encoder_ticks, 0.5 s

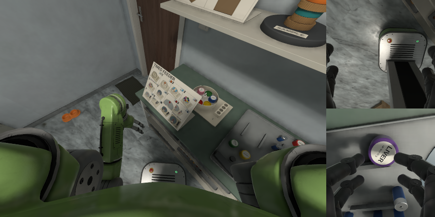R joints 83 51 13 28 144 112 -69, 155 -799 62, 0 0 -100, -64 77 0, 40, tips 18 -30 147, 18 27 146, -18 34 147, -18 -34 147. L joints 4 -62 88 91 109 160 -164, 324 211 129, 0 0 -100, 0 -100 0, 126, tips 18 74 147, 18 -74 147, -18 -74 147, -18 74 147. Torso joints 702. Base. Camera 99 1 735, 53 3 -85, 6 -100 0
2991,2628,2198,2362,3681,3319,1261,40,18,-30,147,18,27,146,-18,34,147,-18,-34,147,2089,1339,3048,3088,3293,3868,180,126,18,74,147,18,-74,147,-18,-74,147,-18,74,147,702,0,0,2048

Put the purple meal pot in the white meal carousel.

2992,2636,2185,2357,3688,3306,1267,64,18,-40,147,18,40,147,-18,40,147,-18,-40,147,2089,1339,3048,3088,3293,3868,180,126,18,74,147,18,-74,147,-18,-74,147,-18,74,147,702,0,0,2048
